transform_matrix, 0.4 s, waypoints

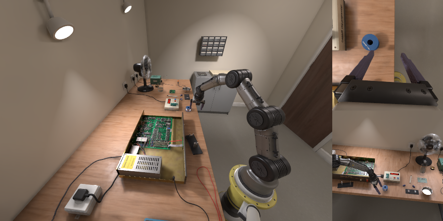R 529 -276 54, 26 -31 -91, -76 -65 0, 80. Camera 68 443 576, 64 -53 -56, -64 -77 0
matrix: 0.592 -0.763 0.261 0.529 -0.697 -0.647 -0.310 -0.276 0.405 0.001 -0.914 0.054; gripper: 0.080

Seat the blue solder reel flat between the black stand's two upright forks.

matrix: 0.602 -0.753 0.266 0.542 -0.688 -0.658 -0.306 -0.274 0.406 0.001 -0.914 0.063
